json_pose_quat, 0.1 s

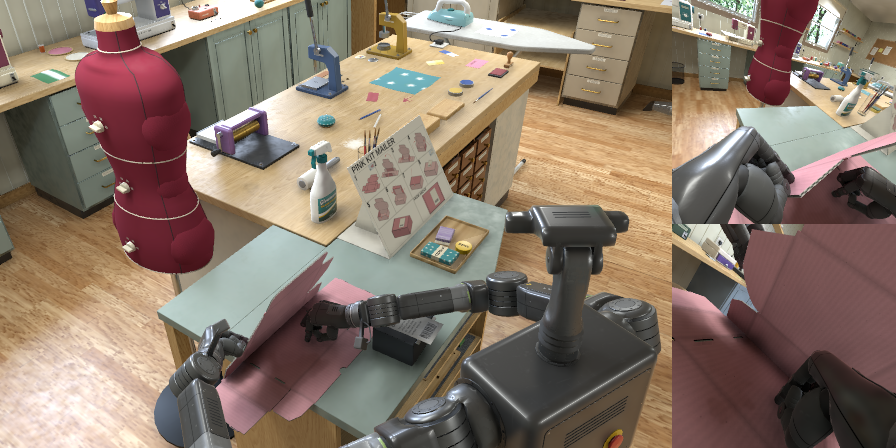R 556 197 852, 33 32 -89, 64 62 46, 0, tips 21 44 80, 17 49 125, 6 43 74, -9 41 66, -22 39 60. L 520 375 973, 17 -79 -59, -98 -21 -1, 0, tips 21 -43 80, 18 -44 123, 6 -44 74, -10 -40 67, -22 -38 60. Base. Camera -371 625 1920, 71 -39 -58, -50 -87 -2
{"right": {"position": [0.556, 0.197, 0.852], "rotation": [0.091, 0.379, 0.895, 0.219], "gripper": 0.000, "thumb": [0.021, 0.044, 0.080], "index": [0.017, 0.049, 0.125], "middle": [0.006, 0.043, 0.074], "ring": [-0.009, 0.041, 0.066], "little": [-0.022, 0.039, 0.060]}, "left": {"position": [0.520, 0.375, 0.973], "rotation": [0.283, 0.691, -0.563, 0.353], "gripper": 0.000, "thumb": [0.021, -0.043, 0.080], "index": [0.018, -0.044, 0.123], "middle": [0.006, -0.044, 0.074], "ring": [-0.010, -0.040, 0.067], "little": [-0.022, -0.038, 0.060]}, "base": [0.000, 0.000, 0.000]}

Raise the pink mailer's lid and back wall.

{"right": {"position": [0.554, 0.195, 0.838], "rotation": [0.087, 0.380, 0.898, 0.206], "thumb": [0.022, 0.045, 0.081], "index": [0.019, 0.038, 0.121], "middle": [0.006, 0.043, 0.075], "ring": [-0.010, 0.041, 0.066]}, "left": {"position": [0.553, 0.417, 0.976], "rotation": [0.262, 0.714, -0.527, 0.380], "thumb": [0.021, -0.045, 0.080], "index": [0.017, -0.046, 0.124], "ring": [-0.010, -0.040, 0.066]}}
